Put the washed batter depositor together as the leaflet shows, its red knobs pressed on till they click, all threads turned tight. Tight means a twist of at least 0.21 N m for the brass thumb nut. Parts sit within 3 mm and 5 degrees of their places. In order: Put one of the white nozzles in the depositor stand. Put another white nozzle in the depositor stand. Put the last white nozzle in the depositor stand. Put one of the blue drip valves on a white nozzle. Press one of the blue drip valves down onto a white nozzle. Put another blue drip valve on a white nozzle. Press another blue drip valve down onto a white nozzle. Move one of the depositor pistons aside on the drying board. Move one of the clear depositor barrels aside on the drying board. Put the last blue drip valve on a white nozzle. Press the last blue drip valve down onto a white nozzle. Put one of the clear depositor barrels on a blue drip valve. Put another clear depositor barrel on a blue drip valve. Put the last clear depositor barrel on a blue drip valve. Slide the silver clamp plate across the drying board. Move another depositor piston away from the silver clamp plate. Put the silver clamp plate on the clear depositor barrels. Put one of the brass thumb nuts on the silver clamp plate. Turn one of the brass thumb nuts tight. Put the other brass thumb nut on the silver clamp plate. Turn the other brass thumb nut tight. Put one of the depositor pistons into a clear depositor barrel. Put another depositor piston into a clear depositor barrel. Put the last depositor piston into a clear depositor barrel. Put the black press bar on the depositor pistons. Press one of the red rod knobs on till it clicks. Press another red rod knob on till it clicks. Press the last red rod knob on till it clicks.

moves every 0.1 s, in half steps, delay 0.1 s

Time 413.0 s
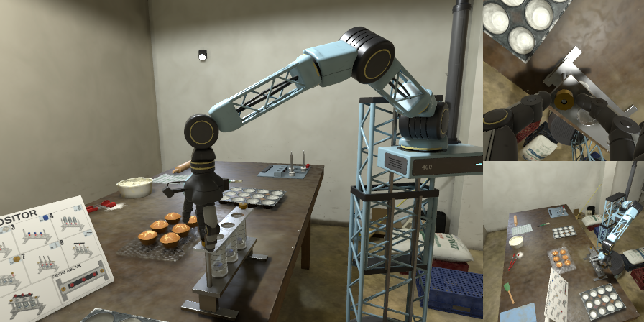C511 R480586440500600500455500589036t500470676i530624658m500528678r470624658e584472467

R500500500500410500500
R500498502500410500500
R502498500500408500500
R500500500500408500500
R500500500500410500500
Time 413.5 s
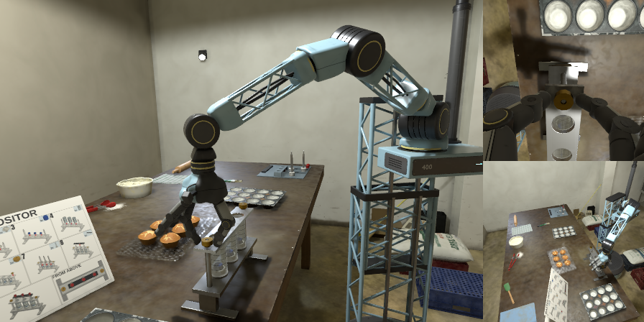C511 R481586440500600500403500525036t500470676i530625657m500528678r470624657e581468474

R500498500500410500500
R502498500500410500500
R502500502500410500500
R500500500500410500500
R500500500500408500500
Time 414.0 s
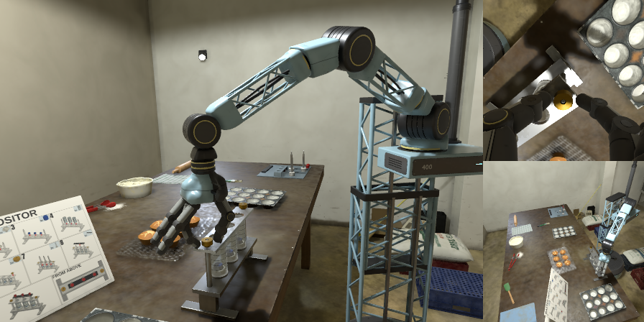C511 R481586440500600500422500437036t500470676i530625657m500528678r470624657e576466482

R500498500500408500500
R502500500500406500500
R500498500500406500500
R500500500500406500500
R500498502500406500500
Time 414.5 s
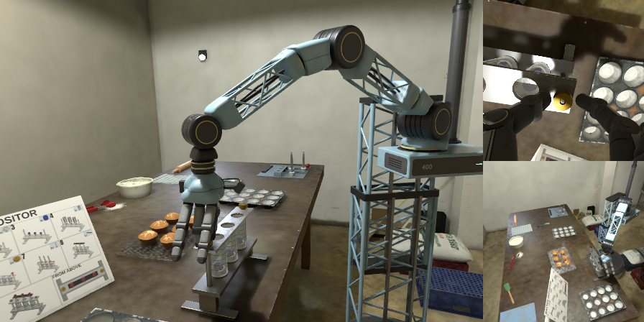C511 R481586440500600500490500401036t500470676i530625657m500528678r470624657e573465488

R502500500500406500500
R500500500500406500500
R500500500502406500500
R500500500500408500500
R502500500500410500500
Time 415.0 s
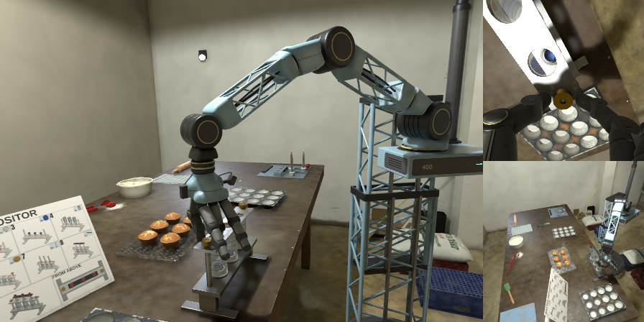C511 R481586440500600500570500429036t500470676i530625657m500529678r470624657e568465495

R502500500500418500500
R500500500500430500500
R500500500500456500500
R500500500500482500500
hold
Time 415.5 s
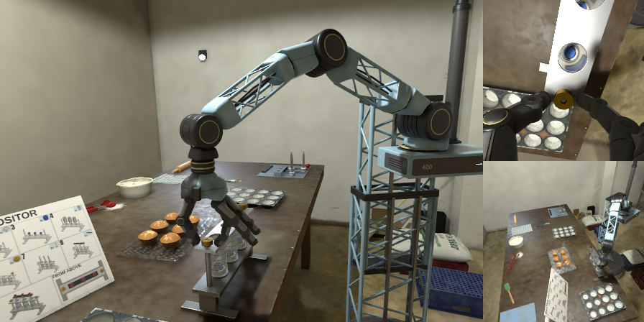C511 R481586440500600500599500489036t500470676i530625657m500529678r470624657e565466501

hold
Rt500502500m500497500
R502498500500500500500t500504500m500495500
Rt500504500m500495500
Rt500504500m500495500
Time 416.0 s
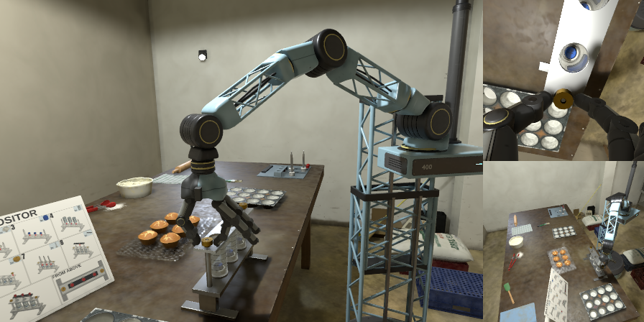C511 R481586440500600500600500490030t500472676i530625657m500525678r470624657e565466501

Rt500501500m500495500
R500500500500502500500t500505499i500498502m500491497r500498501
R500500500500512500500t500513496i500493506m500480492r500493506
R500500500500524500500t500520492i500493506m500470486r500492506
R500498500500552500500i500492506r500492506
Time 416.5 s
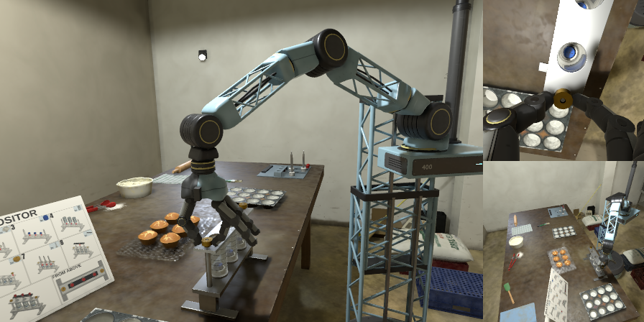C511 R481586440500600500599500484024t500475675i530621661m500521678r470620660e565466501

R500498500500578500500t500520492i500492506m500469486r500492506
R502498500500592500500i500492506r500492505
R502498500500594500500i500492505r500492505
R502498500500594500500i500492505r500492505
R502498500500596500500i500492505r500492504
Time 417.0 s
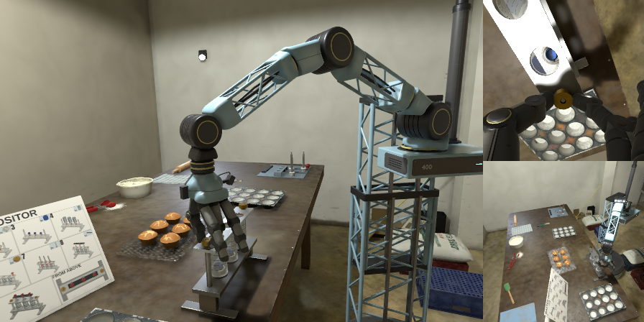C511 R481586440501600500562500421023t500475675i530608669m500521678r470608669e568466495

R502498500500596500500i500492505r500493504
R502498500500594500500r500493504
R502498500500594500500
R504498501500594500500r500494503
R504498499500594500500
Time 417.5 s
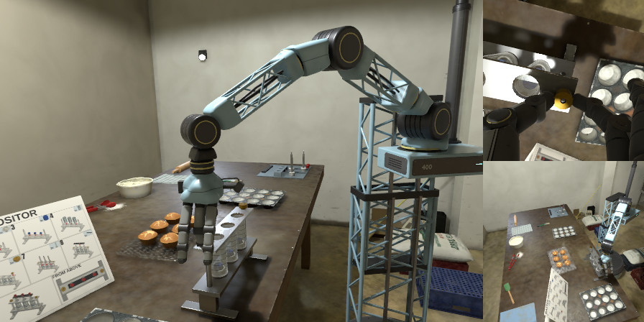C511 R480586440501600500478500402023t500475675i530600675m500521678r470598675e572465488

R502498498500594500500
R504498499500594500500
R504498499500592500500
R502498498500590500500
R503498497500590500500
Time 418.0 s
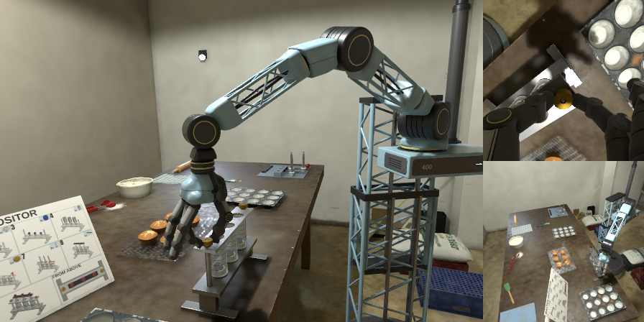C511 R480586440500600500411500454023t500475675i530599675m500521678r470595676e577466481

R503498497500592500500
R503498497500592500500
R503498497500590500500
R503498497498590500500
R503498497498590500500
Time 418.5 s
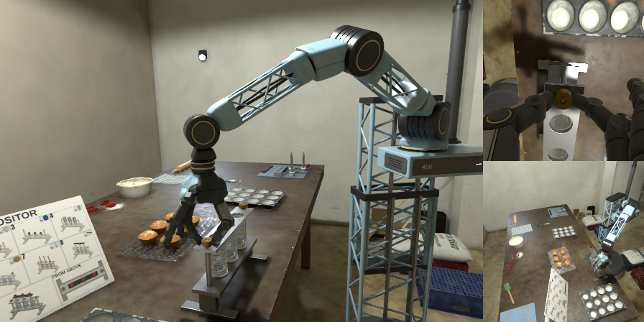C511 R480586440500600500407500536023t500475675i530599675m500521678r470595676e580468474

R503498497500590500500
R501498496500592500500e517520467
R501498496500592500500
R501496496500590500500
R501498496500588500500
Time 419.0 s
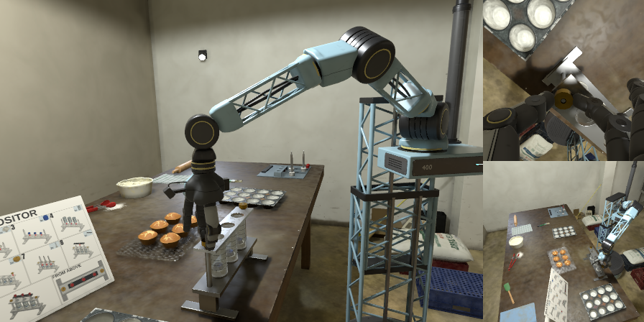C511 R481586440500600500466500594023t500476675i530599675m500522678r470594676e585472466

R500498498500588500500
R500498498500588500500
R500498498500588500500
R500498498500588500500
R500498498498588500500
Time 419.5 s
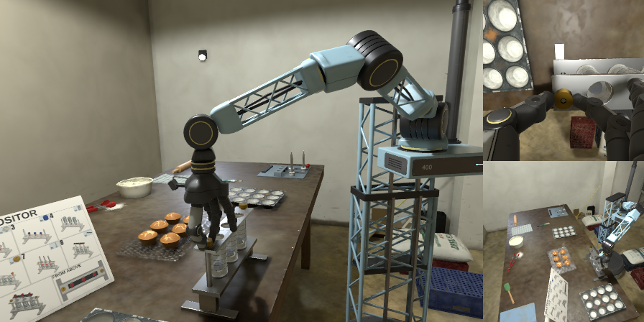C511 R481586440501600501553499585023t500476675i530599675m500521678r470594676e588478460

R500498498500586500500
R500498500500586500500
R500498500500578500500
R500498500500564500500
R500498500500538500500
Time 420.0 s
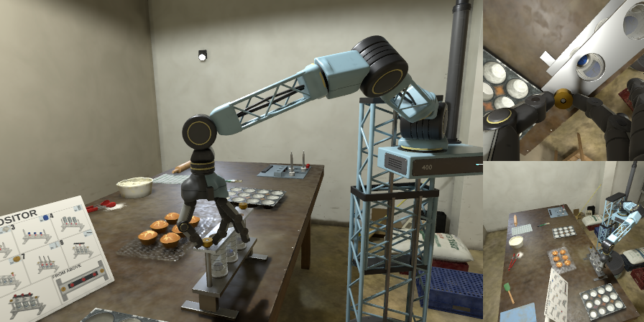C511 R480586440501600500594499533023t500476675i530599675m500521678r470594676e589481457

R500498500500514502500
hold
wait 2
R500498500500500500500
Rt500511496m500482493
Rt500501500m500498500
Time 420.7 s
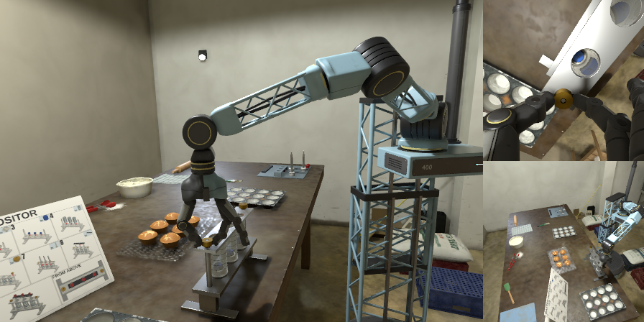C511 R480586440501600500598499522023t500476675i530599675m500521678r470594676e590482456

Rt500499500m500501500
hold
R502498500500496500500t500499499m500500499
R502498500500488500500t500499500
R500500500500468500500t500496500m500503500
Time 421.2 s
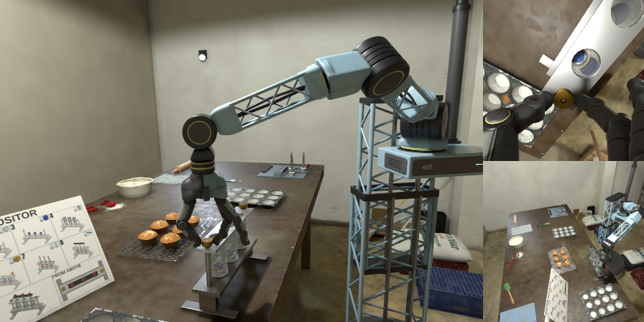C511 R480586440501600500597499524028t500473675i530599675m500524678r470595676e590481456

R500500500500440500500t500496500e497494505
R500500500500420500500
R500498500500412500500t500499500i500508495m500502500r500510495
R502498502500412500500i500514491m500502500r500517491
R502498502500412500500i500519487r500517490
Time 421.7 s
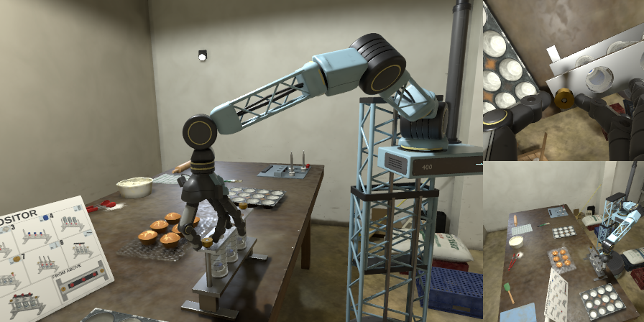C511 R480586440501600500558499582035t500469675i530606671m500528678r470603672e588478460

R502500500500414500500i500515489r500516489
R500498500500414500500i500511491r500513491
R500498500500412500500i500507495r500509493
R500500500500410500500r500506495
R500500500500410500500i500502498
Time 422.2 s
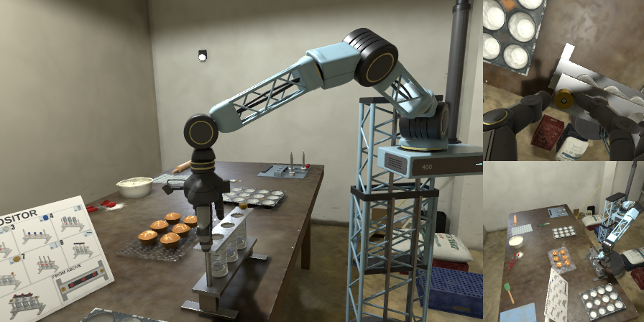C511 R480586440500600501479499598036t500470675i530623658m500528678r470620661e585473465

R500498500498410500500r500503497
R502498500498410500500
R502500500500410500500
R500498500500410500500r500503497
R500498500500410500500r500503497
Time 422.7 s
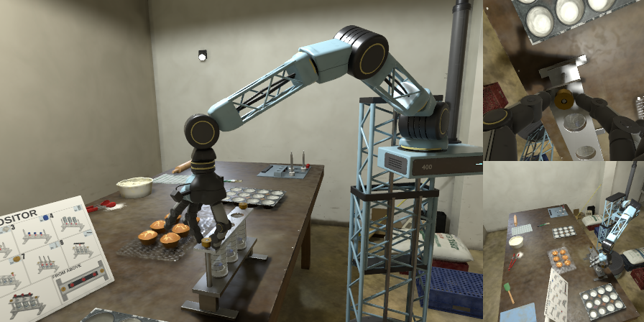C511 R481586440500600500417500556036t500470675i530624657m500528678r470619662e582470470

R500500502500410500500r500503497
R502500500500408500500r500503497e490492520
R500498500500408500500r500503497
R500498500500410500500r500504496
R500498500500410500500
